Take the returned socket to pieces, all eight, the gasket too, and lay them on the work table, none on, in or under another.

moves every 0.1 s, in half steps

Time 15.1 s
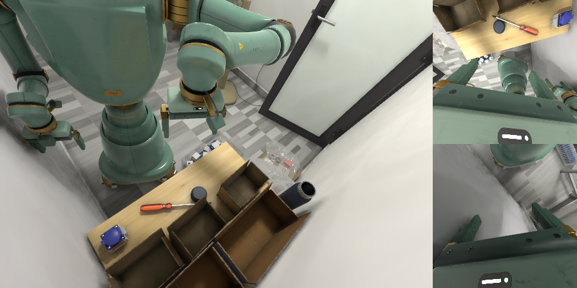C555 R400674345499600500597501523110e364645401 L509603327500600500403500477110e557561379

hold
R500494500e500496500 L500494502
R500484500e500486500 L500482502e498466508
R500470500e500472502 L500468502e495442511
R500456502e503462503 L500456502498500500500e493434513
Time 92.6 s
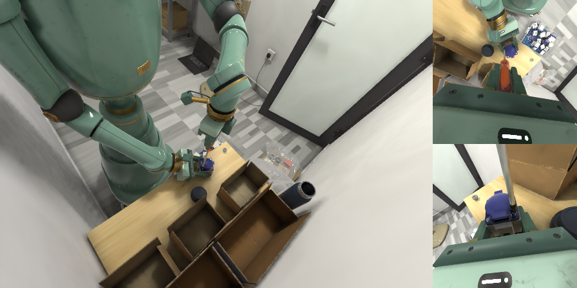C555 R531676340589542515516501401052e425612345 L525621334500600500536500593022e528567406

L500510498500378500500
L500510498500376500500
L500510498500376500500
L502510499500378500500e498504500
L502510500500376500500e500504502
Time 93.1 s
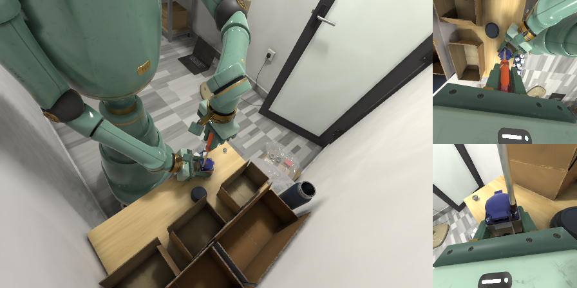C555 R531676340590542515516501401052e425612345 L525621333500600501432500573022e528565405

L502510500498378500500
L503510503500378500500
L503510503500378500500
L503510503500376500500
L503510503500376500500
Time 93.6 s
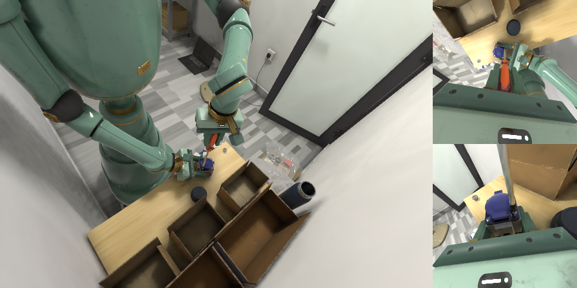C555 R531676340590542515516501401052e425612345 L525621333500600500404500472022e529562405

L503510505500376500500
L503510505500378500500
L501510504500378500500
L501510504500376500500
L499510506500376500500
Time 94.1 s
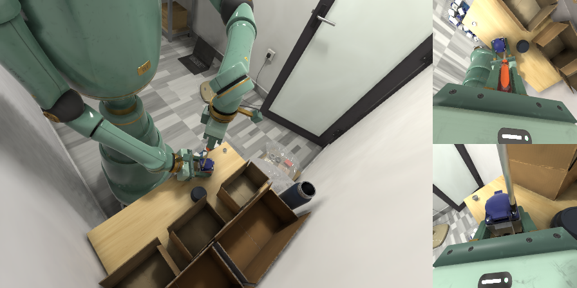C555 R531676340590542515516501401052e425612345 L526621334500600500482500402023e531559406

L499508506500384500500
L499500504500426500500
L500490502500478500500
L500490502500542500500
L500494500500592502500
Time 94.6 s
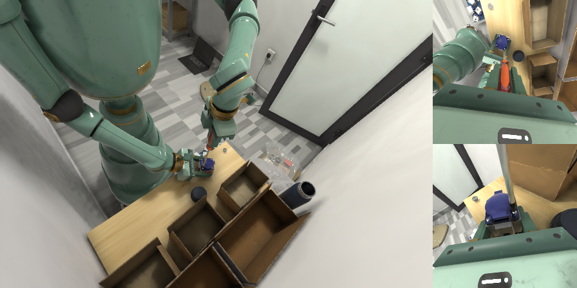C555 R532676340590542514516500401052e424612345 L526620334500600500522500402022e533557406

L499498498500612500500
L499498496500618500500
L499498498500620500500
L499500498500620500500
L499500498498620500500
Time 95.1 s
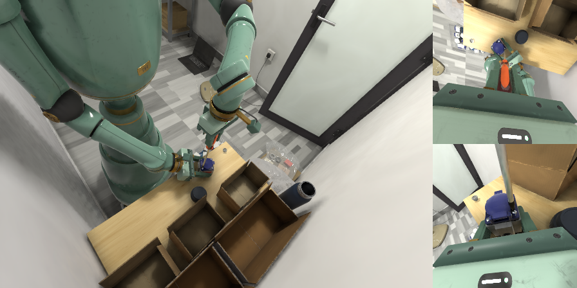C555 R531676340590542514516500401052e424612345 L526620334500600500424500436022e531560406

L496500499498618500500
L496498501498620500500
L496498501500618500500
L496500501500620498500
L496500501499620498500
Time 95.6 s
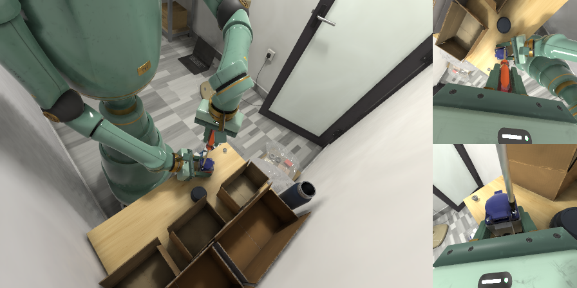C555 R531676340590542514516500401052e424612345 L525620334500600500408500540022e529564406

L498498501498618500500
L498498501500620500500
L497500503500620500500
L497500503500618500500
L499500504498620500500
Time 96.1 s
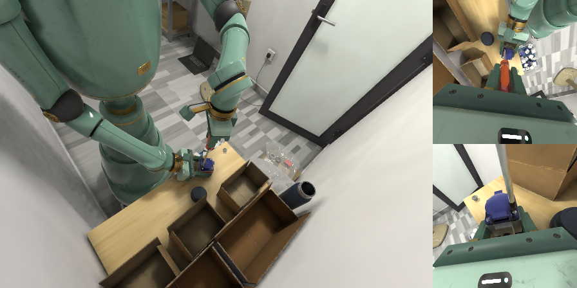C555 R531676340590542514516500401052e424612345 L525620334500600500496500600022e528567406

L500498502498618500500
L501498502498620500500
L501500502500620500500
L501500502500618500500
L501500502498610500500
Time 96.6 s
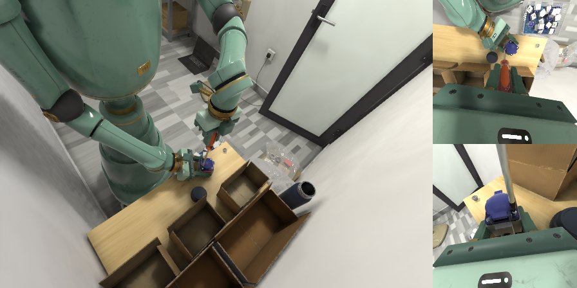C555 R531676340590542514516500401052e424612345 L525620335500600500587500549022e527569407

L501500502498572500500
L501502502
L500508500
L498514500
L498512500
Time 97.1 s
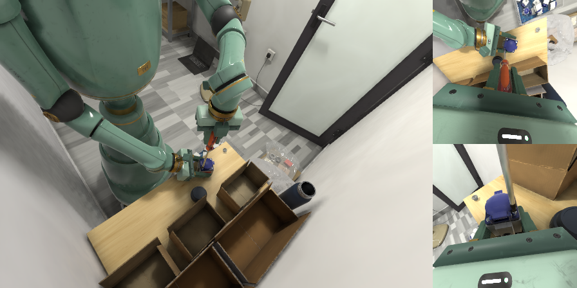C555 R531676340590542515516501401052e424612345 L525621335500600500598500519022e526570407

hold
L500510502
hold
L500510502500492500500
L498510501500454500500
L498510501500412500500e496508501
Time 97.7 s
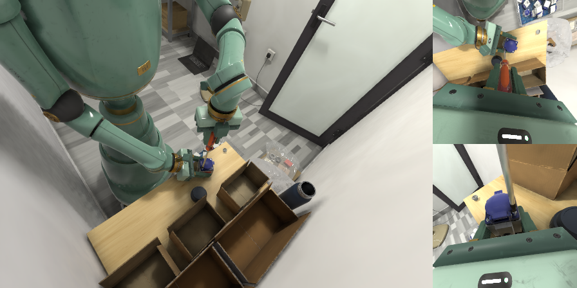C555 R531676340590542515516501401052e425612345 L525621335500600500595500531022e526570407

L498510500500390500500
L498510500500386500500
L498510500500386500500
L498510500500384500500
L500510500500384500500
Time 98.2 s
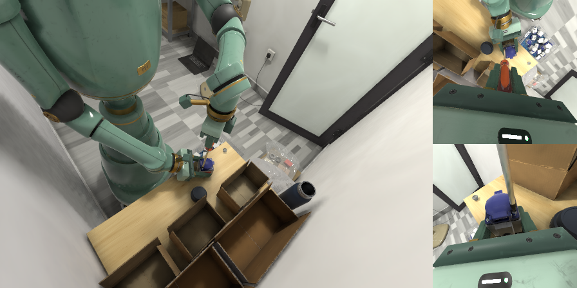C555 R531676340589542515516501401052e425612345 L524621334500600500523499597022e526569406

L500510498500384500500
L500510498500386500500
L500510500500386500500
L502510500500384500500
L504510501500386500500
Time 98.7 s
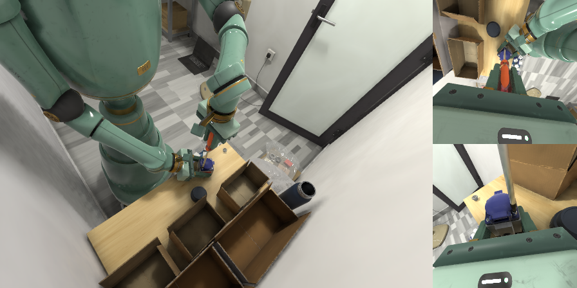C555 R531676340590542515516501401052e425612345 L525621333500600500427500569022e527567405

L504510501500386500500e501504502
L501510502500386500500e501506504
L501510502500386500500
L503510503500394500500
L501510502500432500500
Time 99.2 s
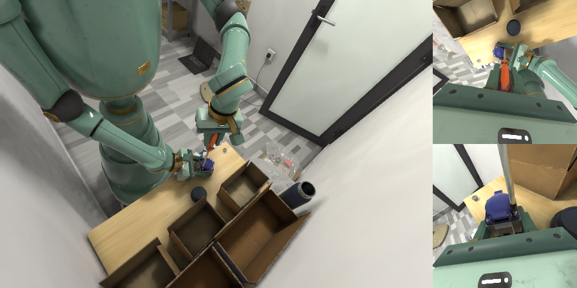C555 R531676340590542515516501401052e424613345 L526621333500600500404500474022e528565405

L501510502500474500500
hold
hold
L500498502
R500498500498500500523 L500486502
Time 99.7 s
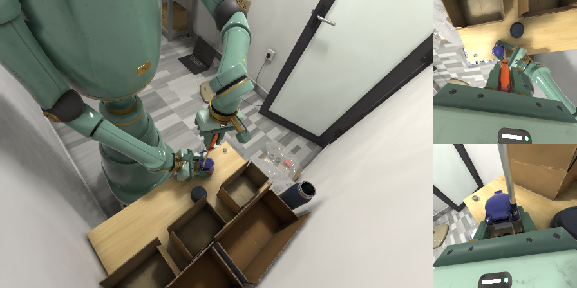C555 R532676340590542515516501401052e424613345 L526621333500600500407500463022e529565405

L498480501
R494500500 L498478501500504500500
R490500500 L494478500500518500500
R484498498 L486478499500536500500
R468494494 L476486498500558500500
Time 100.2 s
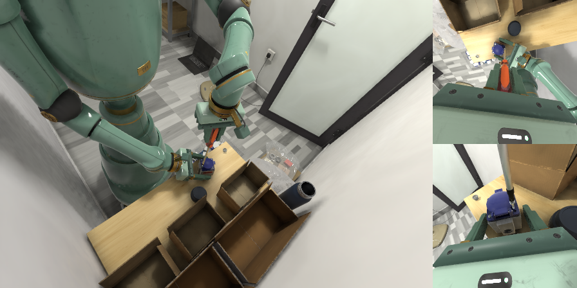C555 R530676339590542514516500401075e422613345 L524615333500600500403500476022e530562405

R449492491500502500500 L469496499500576500500
R447490491500504500500 L469506499500586500500
R456492487500506500500 L474514498500592500500
R470496480500512500500 L480528499500594500500
R480502474500518500500 L488542499498596500500
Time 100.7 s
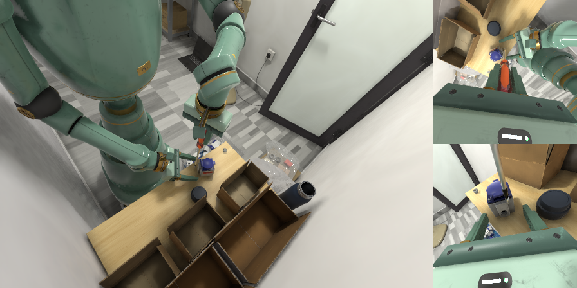C555 R518674336590542509510500401075e410612346 L517618333500600501416500553022e526567404

R490508481500516500500 L494548500498596500500
R495512488500510500460 L497550503500590500500
R497512495500504500460 L498538501500568500500
R500506498500502500461 L500522500498542500500
R500502500 L498510500498520500500
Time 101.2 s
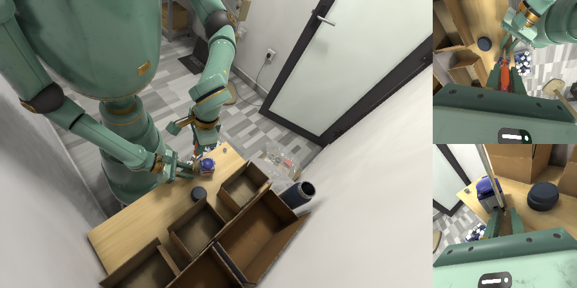C555 R517676333591542502502500400024e411612350 L516629333500600500469500595022e522574405

L500502502500506500500
hold
hold
hold
L501500502
R500500500500500500476
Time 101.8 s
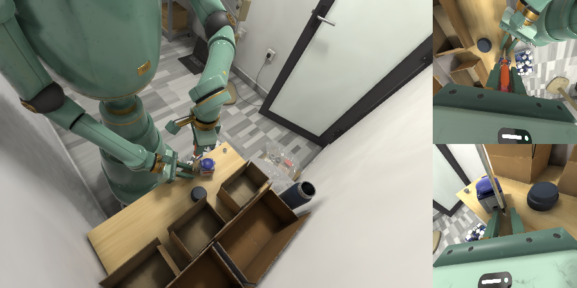C555 R517677333591542502502500400024e411612350 L516630333500600500472500596022e522574405

L501498502
R500498500
hold
hold
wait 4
L500488502
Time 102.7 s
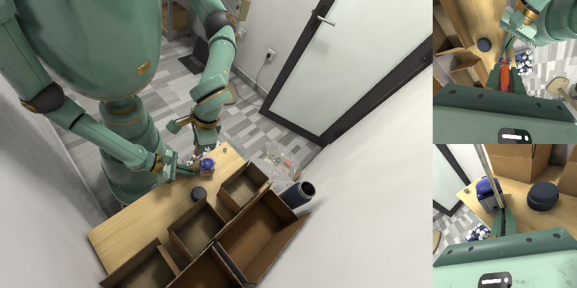C555 R517676333590543502502500400005e411612350 L517630333500600500472500596022e523574406

L500476502
L498468500
L498464500
L498474500
hold
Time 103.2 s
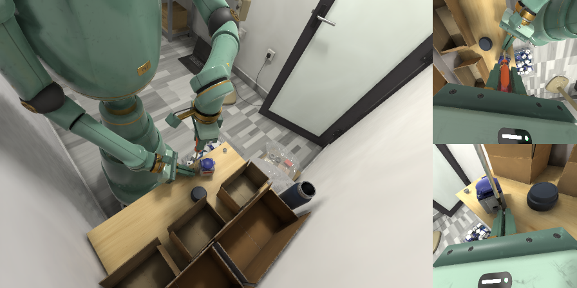C555 R517677333591542502502500400005e411612350 L516624333500600500472500596023e524571405

hold
hold
R500502500 L500490502500516500500
R500502500500500500520 L500478502500538500500
R500502502 L503466505500566500500
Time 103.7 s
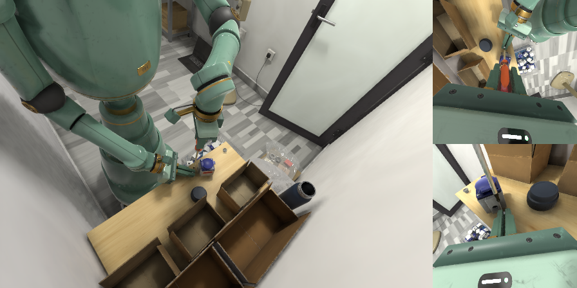C555 R517677333590543502502500400007e411612350 L517622334500600500485500599022e525570405

R500500502 L506460510500588500500e509494506
R500494500 L512468519500604500500
R500490500500500500540 L516484529500612500500
R498486500500500500540 L523496533500614500500
R499482504500498500516 L523500533500608500500
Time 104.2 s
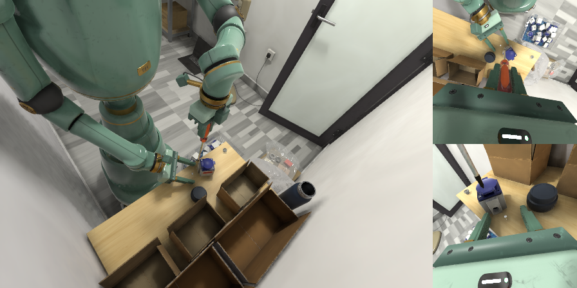C555 R517675333590543502502500400065e410612349 L520615339500600500572500570022e528571410

R501486511500492498500 L519506530500594500500
R504494517500486498500 L515512524500572500500
R507498522500482500500 L509514515500546500500
R509500521500484500500 L505512505500520500500e492516506
R517502515500490500500
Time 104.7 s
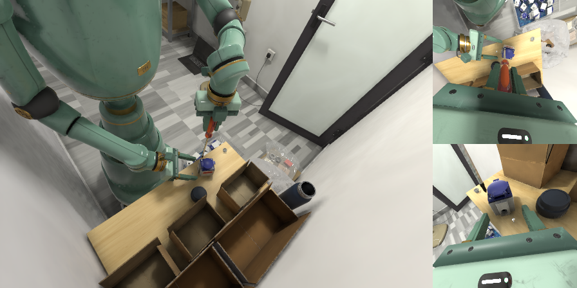C555 R518674337590542512514500401071e410612345 L524618344500600500598500519022e528576415

R531504510
R545508509
R553510509
R546508507
R530504503
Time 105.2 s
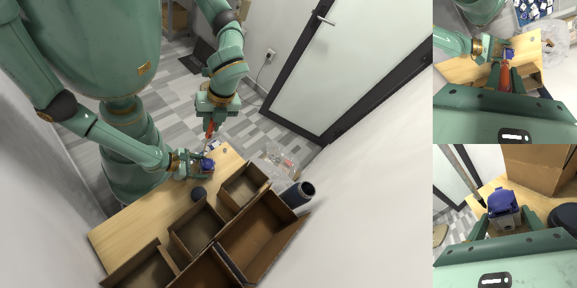C555 R529676339590542514515500401071e422613345 L524619344500600500598500519022e528576415

R514502501
R502500500500500500460
R498500500500500500460
R498500500500500500460
R500500500500500500490
